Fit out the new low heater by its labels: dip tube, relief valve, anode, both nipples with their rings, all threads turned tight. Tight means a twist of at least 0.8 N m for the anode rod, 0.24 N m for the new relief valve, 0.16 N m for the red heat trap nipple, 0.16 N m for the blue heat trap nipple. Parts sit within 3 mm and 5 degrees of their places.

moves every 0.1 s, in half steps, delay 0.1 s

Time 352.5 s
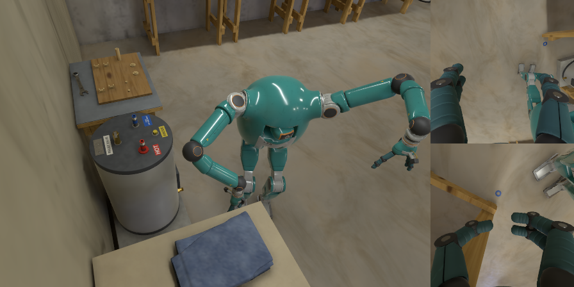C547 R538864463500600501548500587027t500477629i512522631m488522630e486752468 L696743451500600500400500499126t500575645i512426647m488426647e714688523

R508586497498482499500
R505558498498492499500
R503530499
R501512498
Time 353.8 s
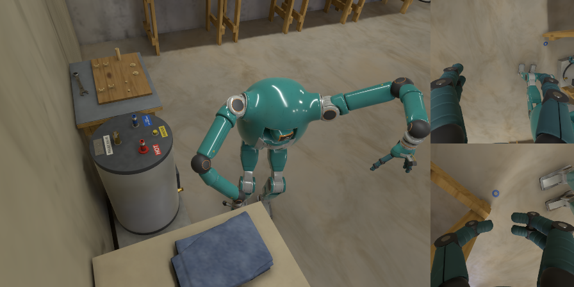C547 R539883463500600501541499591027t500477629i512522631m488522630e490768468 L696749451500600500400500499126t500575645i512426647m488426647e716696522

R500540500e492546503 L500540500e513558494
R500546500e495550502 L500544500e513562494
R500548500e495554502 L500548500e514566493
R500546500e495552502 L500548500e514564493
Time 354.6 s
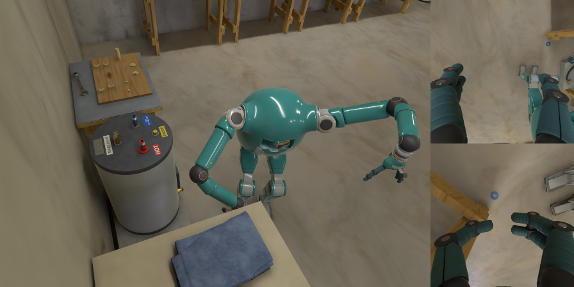C547 R539903463500600501541499591027t500477629i512522631m488522630e488789469 L696769450500600500400500499126t500575645i512426647m488426647e721721520

R501542498e496546500 L500540500e498534499
R501542498e496546500 L500542500e497528501
R500540500e496544500 L500540500e495524502
R500538500e494542500 L500538500e495524502
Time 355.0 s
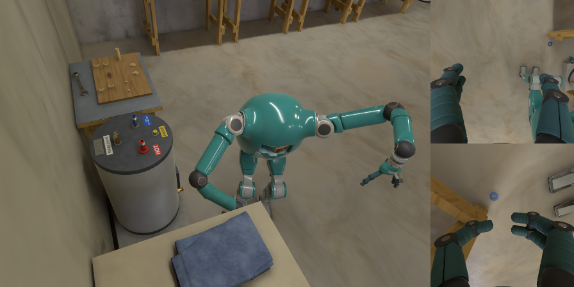C547 R539912463500600501541499591027t500477629i512522631m488522630e487800469 L696778450500600501400500499126t500575645i512426647m488426647e720727520

R500538500e494542498 L500538500e493526502
R500542500e494546498 L501542498e493526502
R500540500e494546500 L499540497e493528502
R499544502e494548500 L498542499e493528502
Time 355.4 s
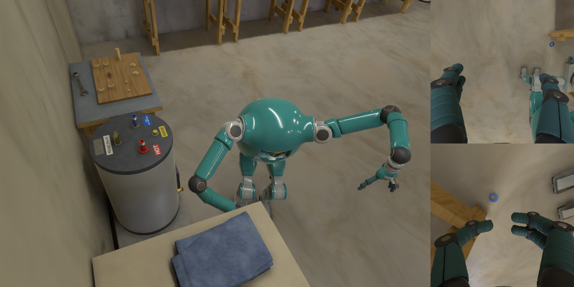C547 R539922463500600501541499591027t500477629i512522631m488522630e486810469 L696787450500600500400500499126t500575645i512426647m488426647e719733521

R500542500e494546498 L500542500e493528502
R500540500e493546497 L500540500e493530502
R501538498e493546497 L500538500e494532500
R500542500e493548497 L500540500e494532500
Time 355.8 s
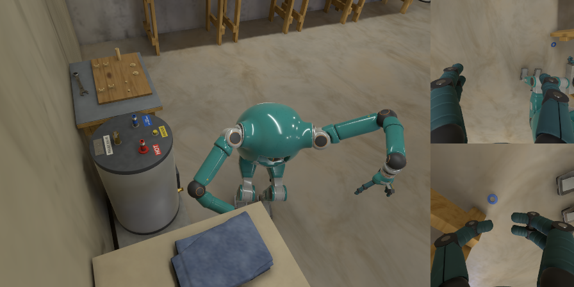C547 R539930463500600501541499591027t500477629i512522631m488522630e485820468 L696795450500600501400500499126t500575645i512426647m488426647e717740521

R500542500e493548497 L501540498501500498500e494532500
R500540500e491546494 L500538500e494534500
R501540498e491546494 L500540500e493534502
R500542500e493550497 L500544500e493536502
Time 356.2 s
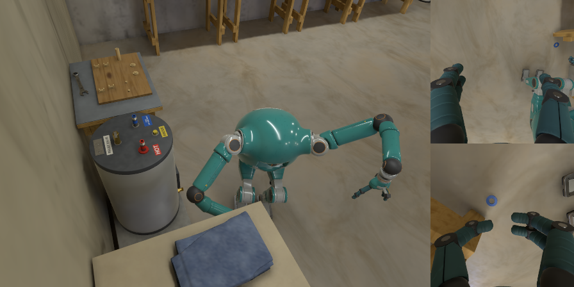C547 R539939463500600501541499591027t500477629i512522631m488522630e483831467 L696804450500600501400500499126t500575645i512426647m488426647e716747521

R500540500e491548496 L500540500e493536502
R498538499e491548496 L500538500e493536502
R501538498e491548496 L500538500e493538502
R501540498e493550497 L500540500e495538502
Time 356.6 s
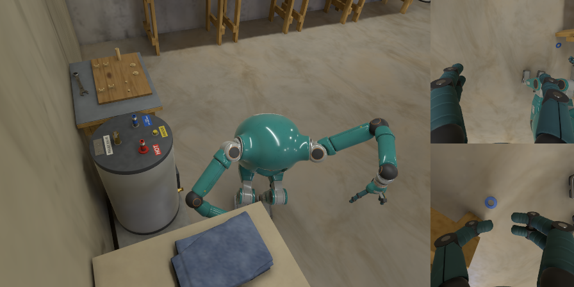C547 R539949463500600501541499591027t500477629i512521631m488522630e481842466 L696814450500600501400500499126t500575645i512426647m488426647e714755522

R500540500e493548497 L500538500e495538502
R500538500e493546497 L500536500e494538504
R499540497e493548497 L499538502e494538504
R501538498e493546497 L499538502500500500500e496538505
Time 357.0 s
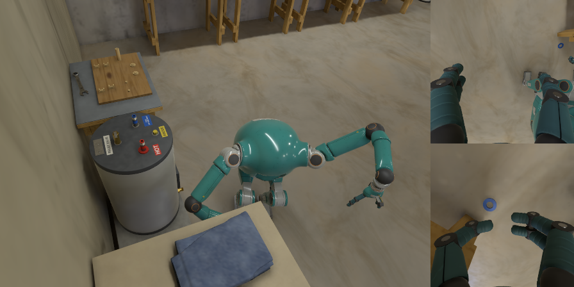C547 R539957462500600501541499591027t500477629i512521631m488522630e480852466 L696822450500600501400500499126t500575645i512426647m488426647e713764522

R500538500e494546500 L500538500e496538505
R501536498e493544502 L502536501e496536505
R500534500e493542502 L500534500500500500500e496536505
R500528500498500499500e493536502 L499528502e496532505
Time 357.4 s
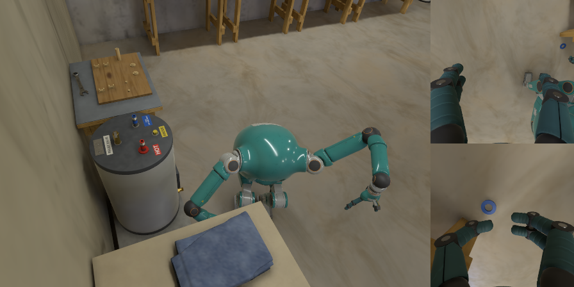C547 R539964462500600501541499591027t500477629i512521631m488522630e478862466 L696829450500600500400500499126t500575645i512426647m488426647e712772523

R501522498e495528502 L499520502e499524504
R498516499e498518506 L500514500500500500500e501514503
R499510502e500512506 L500510500e502506501
Re500506504
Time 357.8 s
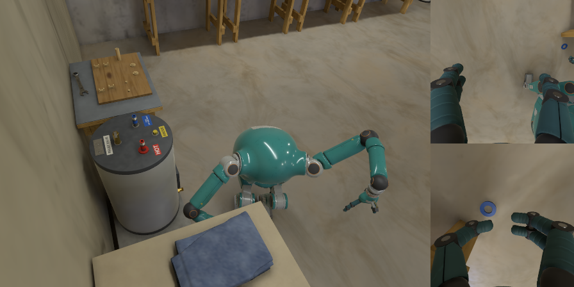C547 R539968462500600500541500591027t500477629i512522631m488522630e477867467 L696833451500600500400500499126t500575645i512426647m488426647e712776523

hold
hold
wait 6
R500500494
R503500486
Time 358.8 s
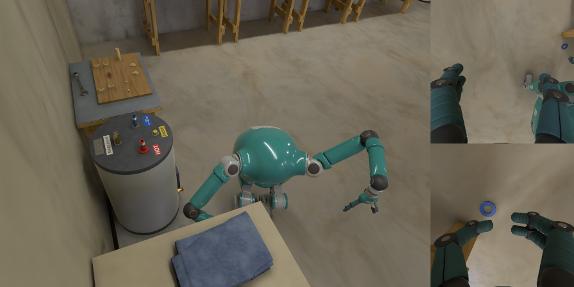C547 R539968462500600500541500591027t500477629i512522631m488522630e477867467 L696833451500600500400500499126t500575645i512426647m488426647e712776523

R507500473
R510500463
R510504465
R508508473
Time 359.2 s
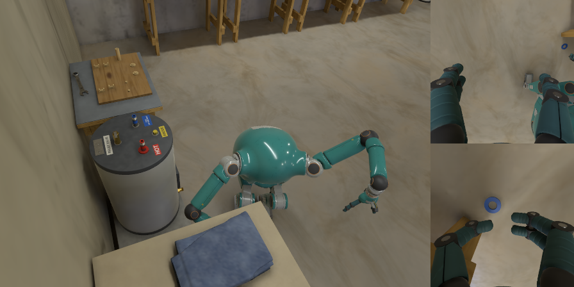C547 R541968454500600500541500591027t500477629i512522631m488522630e480867464 L696833451500600500400500499126t500575645i512426647m488426647e712776523

R504518484
R500528496
R500536500
R500540500
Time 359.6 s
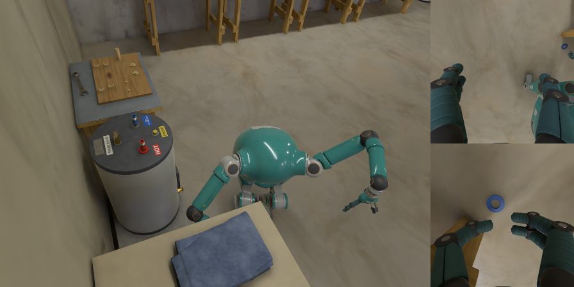C547 R542974453500600500541500591027t500477629i512522631m488522630e483870464 L696833451500600500400500499126t500575645i512426647m488426647e712776523

R498542499
R500542500
R499542502
R500542500
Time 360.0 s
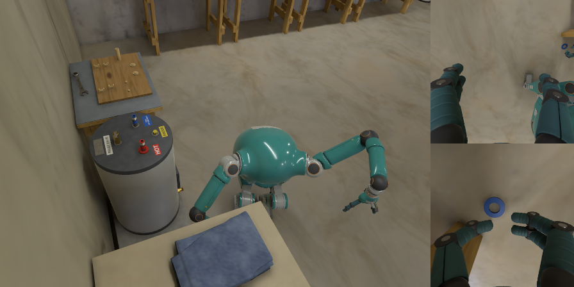C547 R541984453500600500541500591027t500477629i512522631m488522630e487875465 L696833451500600500400500499126t500575645i512426647m488426647e712776523

R500540500
R500540500
R500542500
R500542500
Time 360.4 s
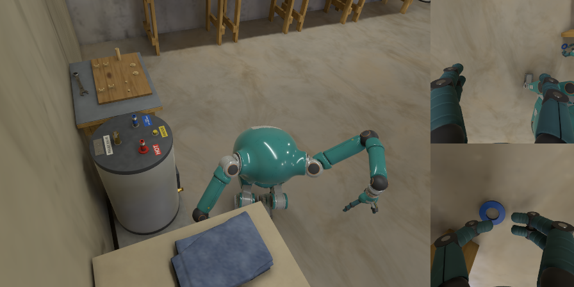C547 R541994453500600500541500591027t500477629i512522631m488522630e491880467 L696833451500600500400500499126t500575645i512426647m488426647e712776523

R500536500
R500530500
R500522500
R502512501
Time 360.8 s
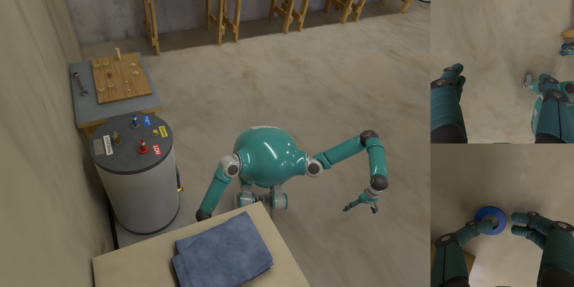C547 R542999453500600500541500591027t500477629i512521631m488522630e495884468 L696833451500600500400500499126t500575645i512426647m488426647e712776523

hold
hold
hold
R498502499
R498506499
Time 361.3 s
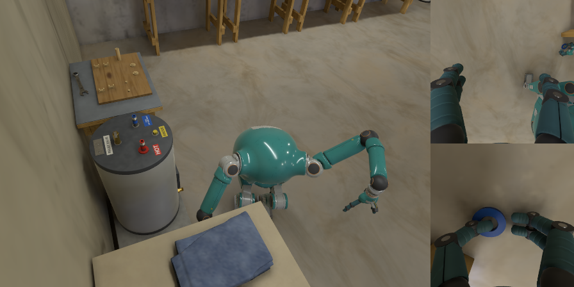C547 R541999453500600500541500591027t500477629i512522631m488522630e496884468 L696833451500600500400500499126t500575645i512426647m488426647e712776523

hold
hold
R502504501t500499501
R502506501
hold
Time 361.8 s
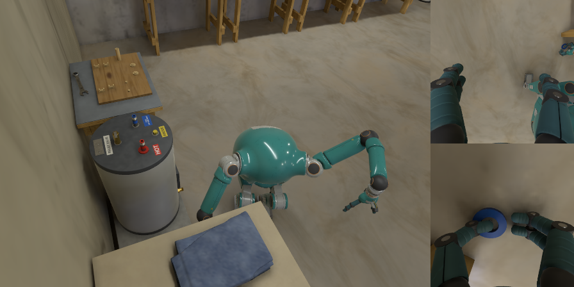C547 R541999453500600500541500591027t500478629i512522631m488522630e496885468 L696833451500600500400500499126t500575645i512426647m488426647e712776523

R500506500
hold
R499506502t500498502
hold
R499504502
R499502502t500503502i500496500m500496500
Rt500504501i500495500m500495500
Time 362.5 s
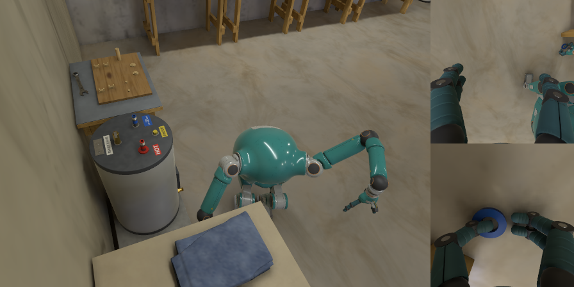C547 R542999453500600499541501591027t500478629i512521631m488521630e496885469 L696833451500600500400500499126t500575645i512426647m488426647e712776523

Rt500505500i500495500m500495500
Rt500504500i500495500m500495500
Rt500503500i500495500m500495500
Rt500503500i500495500m500495500
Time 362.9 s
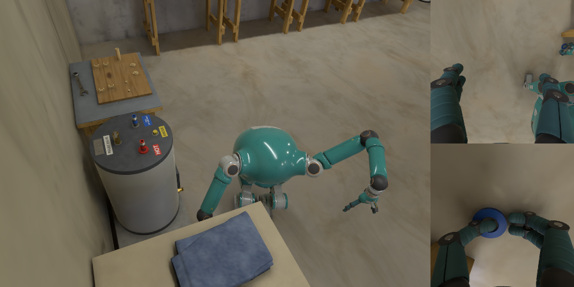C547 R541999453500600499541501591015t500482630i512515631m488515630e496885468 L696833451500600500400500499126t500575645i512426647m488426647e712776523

Rt500503500i500495500m500495500
Rt500504500i500495500m500495500
Rt500504500i500495500m500500499
Rt500505500i500495500m500501500
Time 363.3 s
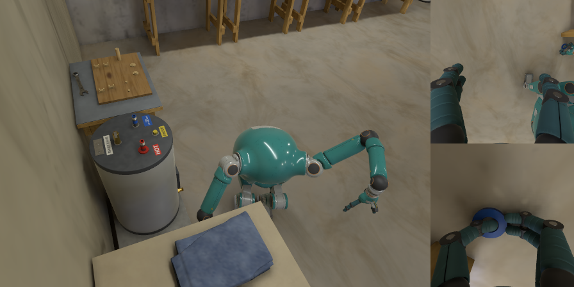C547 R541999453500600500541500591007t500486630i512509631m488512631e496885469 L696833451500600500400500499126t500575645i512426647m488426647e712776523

R500502500t500499500i500495500
Rt500501499i500499499m500498500
Rt500503497i500497497m500496498
Rt500506497i500497497m500494498
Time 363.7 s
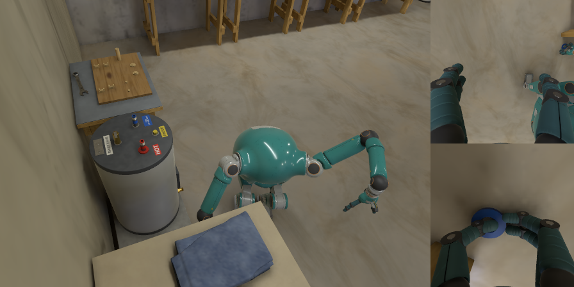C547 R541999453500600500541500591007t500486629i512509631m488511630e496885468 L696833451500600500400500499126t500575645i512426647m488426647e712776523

Rt500505497
Rt500506497i500496498
hold
hold
R500498500
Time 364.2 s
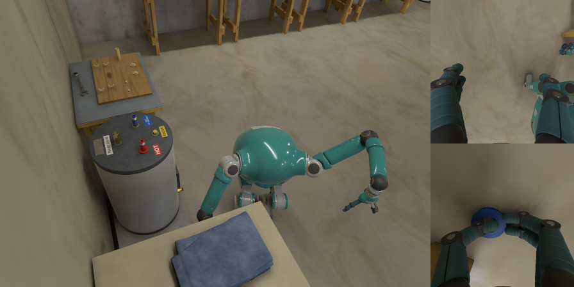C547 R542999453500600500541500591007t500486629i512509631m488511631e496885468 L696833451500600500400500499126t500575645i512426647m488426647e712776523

R500496500
R500492500
R500488500
R500486500
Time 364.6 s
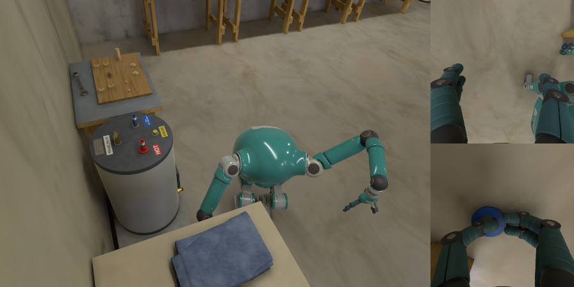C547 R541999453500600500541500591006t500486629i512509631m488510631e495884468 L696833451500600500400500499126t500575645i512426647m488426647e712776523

R500484500
R499484497
R501486498
R500490500
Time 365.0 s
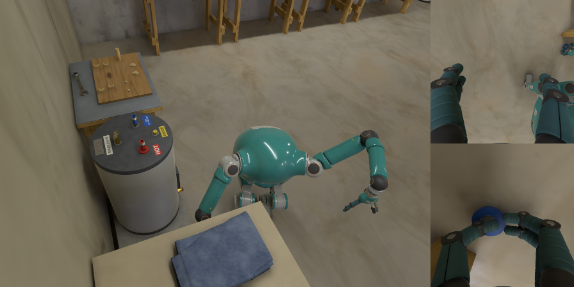C547 R541996453500600500541500591006t500486630i512509631m488510631e493882467 L696833451500600500400500499126t500575645i512426647m488426647e712776523

R499492502
hold
hold
hold
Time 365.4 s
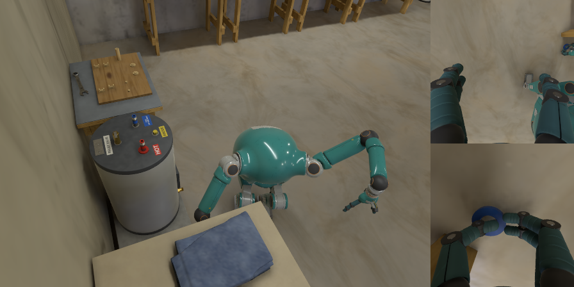C547 R541995453500600500541500591006t500486630i512509631m488510631e492881467 L696833451500600500400500499126t500575645i512426647m488426647e712776523

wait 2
R499496502
R500488504
R499472508
R497458514
R495448517
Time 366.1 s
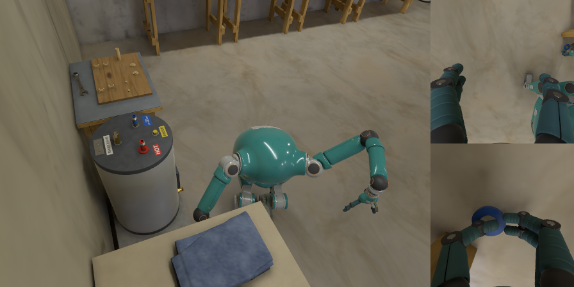C547 R541989455500600500541500591006t500486630i512509631m488510631e488878467 L696833451500600500400500499126t500575645i512426647m488426647e712776523

R494442519
R494440519
R496442520e474468494
R497446518
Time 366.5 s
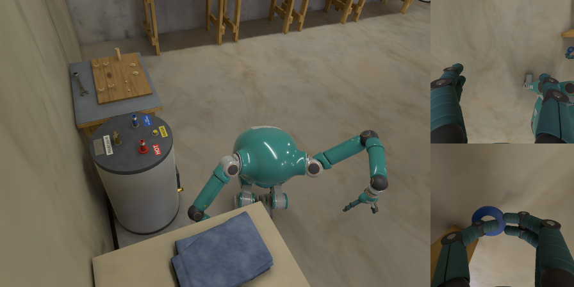C547 R540976459500600500541500591006t500486630i512509631m488510631e481872467 L696833451500600500400500499126t500575645i512426647m488426647e712775523

R496454516
R497470512
R498484506
R499494502
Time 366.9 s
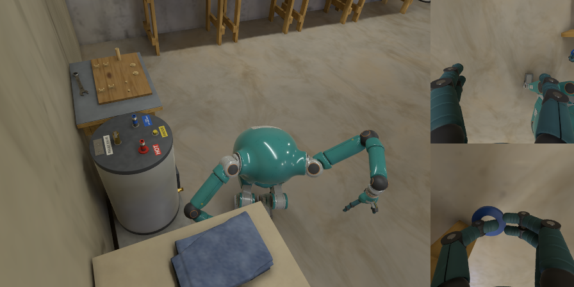C547 R539969462500600500541500591006t500486630i512509631m488510631e478868467 L696833451500600500400500499126t500575645i512426647m488426647e712775523

hold
R500500500
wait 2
R500496500 L500498500
R500490500e499496504 L500492500e501496503
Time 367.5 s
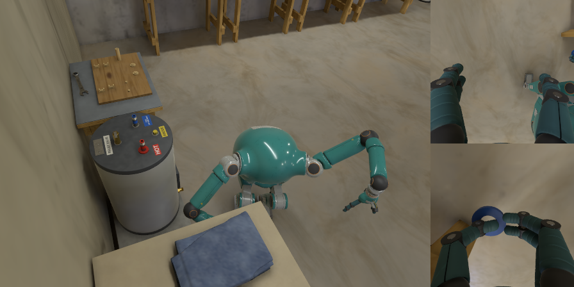C547 R539968462500600500541500591006t500486630i512509631m488510631e478867467 L696833451500600500400500499126t500575645i512426647m488426647e712775523

R500484500e499490508 L499482502e501488503
R499476502e499482508 L499474502e503482503
R500470500e499474508 L502470501e504476501
R501462498e500468511 L502462501e504470501
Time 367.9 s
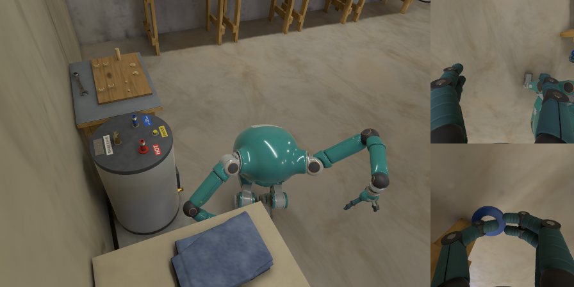C547 R539962462500600500541500591006t500486630i512509631m488510631e477863469 L696826451500600500400500499126t500575645i512426647m488426647e712772523

R501454498e500462511 L499454502498500499500e503466503
R500448500e498456510 L499448502e504464501
R498450499e498456510 L500450500e504464500
R501456498e501458509 L500456500e504464500
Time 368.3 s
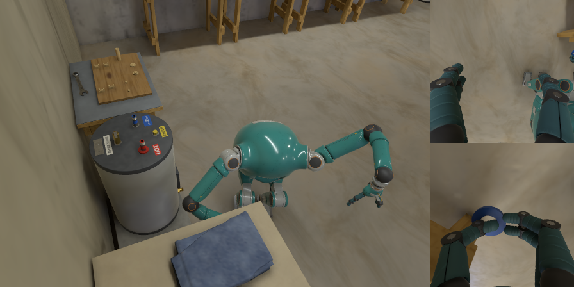C547 R539950461500600500541500591006t500486630i512509631m488510631e476854471 L696815451500600499400500499126t500575645i512426647m488426647e713764524

R501462498499500502500e503460508 L500462500e506464500
R500460500e505458509 L500462500e506464500
R500458500e503456510 L500460500499500502500e506462500
R500462500e504458510 L500462500e506464500
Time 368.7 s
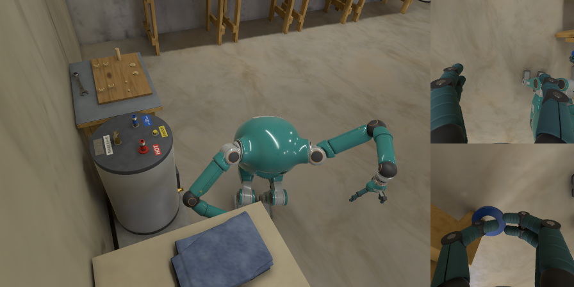C547 R539941461499600500541501591006t500486630i512509631m488510631e477845473 L696806451500600499400500499126t500575645i512426647m488426647e714756524

R501462498e503456510 L500460500e506464500
R501462498e503456510 L500460500e506464500
R500458500e503456510 L500460500e507464498
R500460500498500499500e503454510 L500460500e507464498
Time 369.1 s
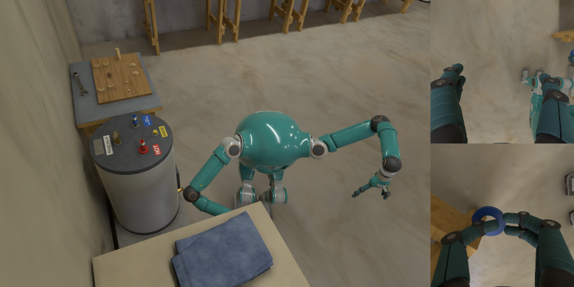C547 R539934461500600500541501591006t500486630i512509631m488510631e478835475 L696798451500600499400500499126t500575645i512426647m488426647e716748523

R500462500e504456510 L500464500e507464498
R500460500e504456510 L500460500e507464498
R500460500e505456509 L500460500e507466498
R500458500e503456508 L500458500e507468498
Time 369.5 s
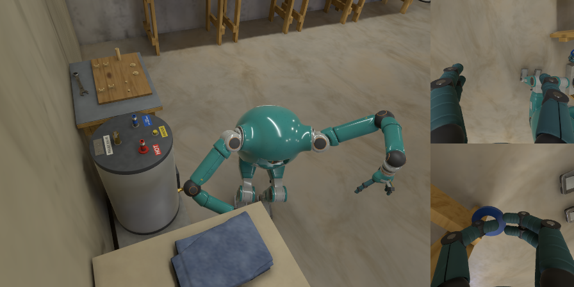C547 R539925461500600499541501591006t500486630i512509631m488510631e479825477 L696789451500600499400500499126t500575645i512426647m488426647e717740523

R500460500e503458508 L500462500e506470496
R498460499e503458508 L501462498e506470496
R500464500e504460506 L501462498e506470496
R500464500e504462506 L500462500e506472496
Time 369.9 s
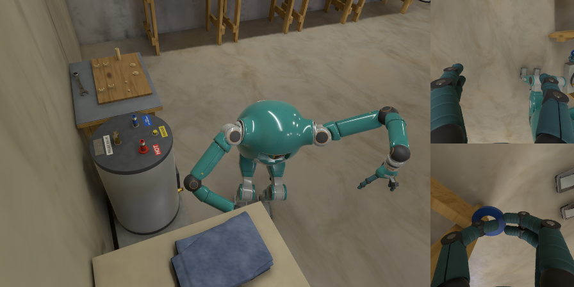C547 R539915461500600499541501591006t500486630i512509631m488510631e480816479 L696779451500600499400500499126t500575645i512426647m488426647e719733522

R500460500e502460507 L500462500e506476496
R500460500e502460505 L500462500e507476494
R500462500t500505498i500495497e504462506 L500464500e507476494
R500462500502500501500e502462505 L500462500e507478492
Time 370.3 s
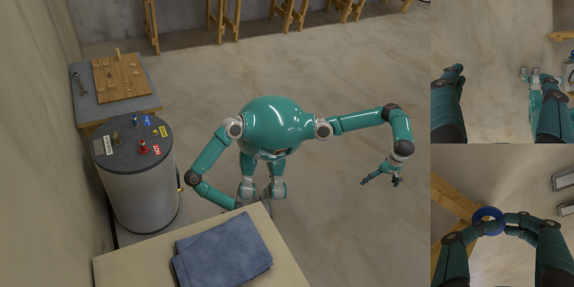C547 R539907461500600499541501591006t500486630i512509631m488510631e480807480 L696772451500600499400500499126t500575645i512426647m488426647e720728521

R500460500e502460505 L500460500e508482490
R500460500e502460505 L500462500e509486488
R500456500e500458504 L501458498e510494485
R500460500e500460504 L500460500e513508477
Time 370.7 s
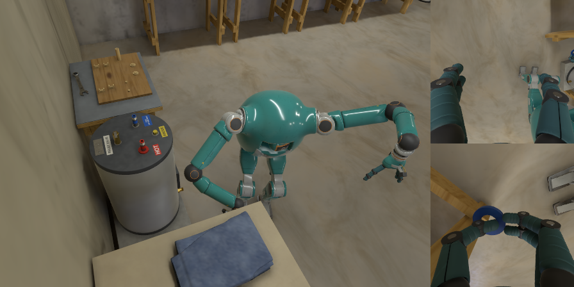C547 R539897461500600499541501591006t500486630i512508631m488510631e481798481 L696762451500600499400500499126t500575645i512426647m488426647e722725519

R500460500e500460504 L502460501e516522472
R500460500e500462504 L500460500e512518470
R500462500e500462506 L501464503502498501500e506510474
R500462500e502462505 L500462500e503494482
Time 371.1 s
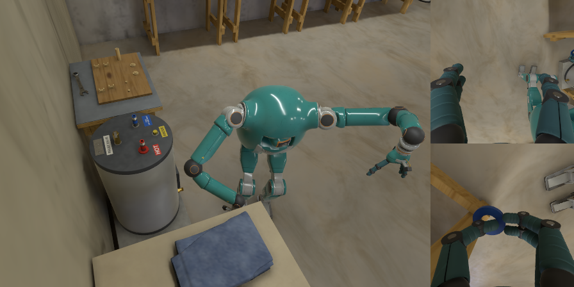C547 R539890461500600499541501591006t500486630i512508631m488510631e481790482 L696754451500600499400500499126t500575645i512426647m488426647e725728513

R500458500e502458505 L500462500e501480487
R500460500e502458507 L500462500e498470493
R499468502e505464509 L500468500e498466499
R501474503e507468509 L500474500e499466502
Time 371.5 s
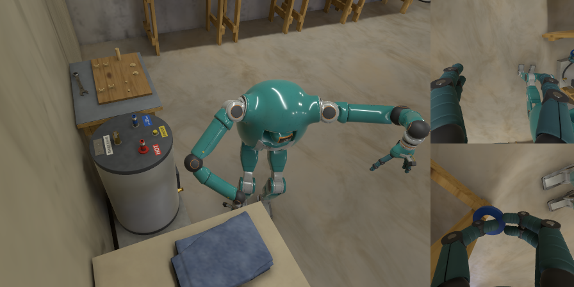C547 R539881461500600499541501591006t500486630i512508631m488510631e482781484 L696746451500600499400500499126t500575645i512426647m488426647e725722511

R501482503e504478506 L498482499e499476502
R499490504e500490504 L500490500e498486499
R500496504503500499500e499498504 L500496500502500501500e499496497
L500498500
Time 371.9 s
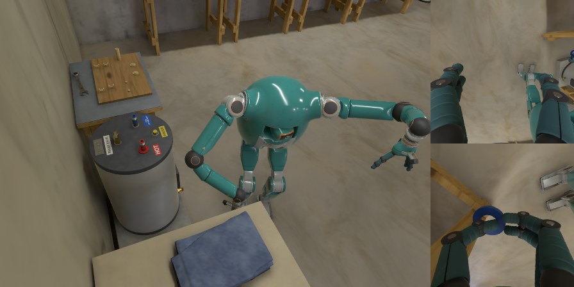C547 R539879462500600500541500591006t500486630i512508631m488510631e482778485 L696744451500600500400500499126t500575645i512426647m488426647e725719511

R501498498500500500500
hold
hold
R500490500
R498478499i500496498m500497498
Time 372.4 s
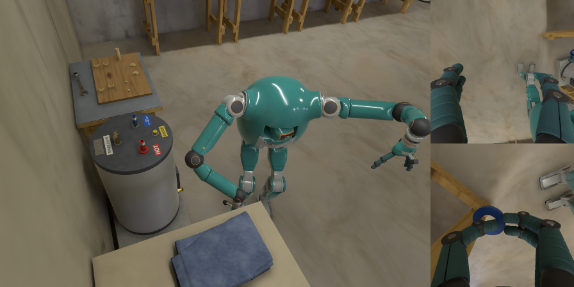C547 R539879462500600500541500591006t500486630i512508631m488510631e482778485 L696744451500600500400500499126t500575645i512426647m488426647e725719511

R494452500i500497498
R492426499t500504497
R490408498m500498499
R489400500i500497499
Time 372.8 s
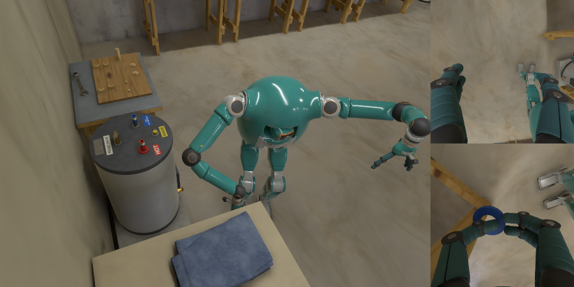C547 R538864462500600500541500591006t500486630i512508630m488510630e476769484 L696744451500600500400500499126t500575645i512426647m488426647e725719511

R489396500
R489394500
R489396500
R490396498
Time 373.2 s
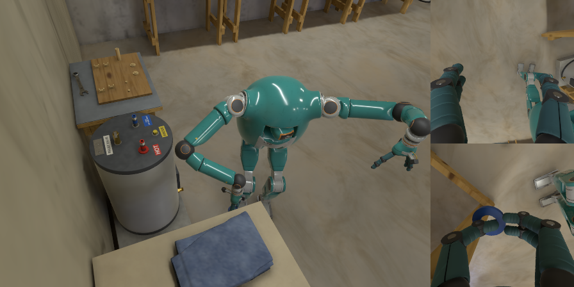C547 R535840462500600500541500591006t500486630i512509631m488510631e469756484 L696744451500600500400500499126t500575645i512426647m488426647e725719511

R490394498500502500500
R489396500500508500500
R489398500502530501500
R489396500502552501500e486438509
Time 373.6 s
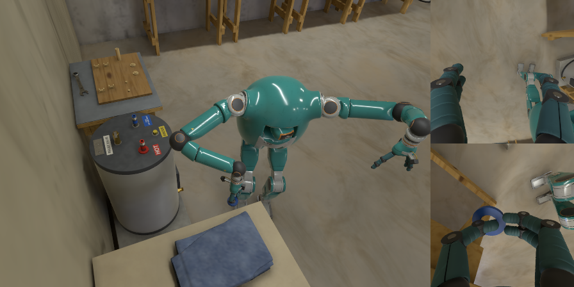C547 R533817462500600500550500587006t500486630i512509631m488510631e464742486 L696744451500600500400500499126t500575645i512426647m488426647e725719511

R489396500500566500500e487434512
R485396500501572498500
R466396504501576498500
R444398506502578501500 L500498500
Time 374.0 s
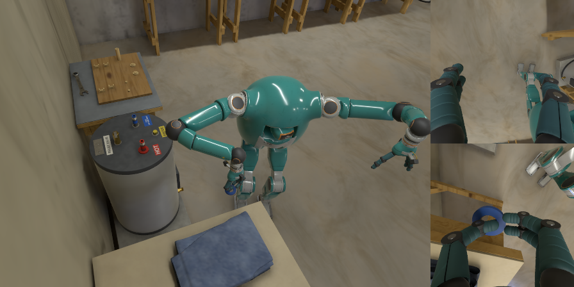C547 R530797462500600500583500555006t500486630i512509631m488510631e460727492 L696744451500600500400500499126t500575645i512426647m488426647e725719511

R424416508502576501500
R406438510500576500500
R397460511500576500500
R397474511500578500500
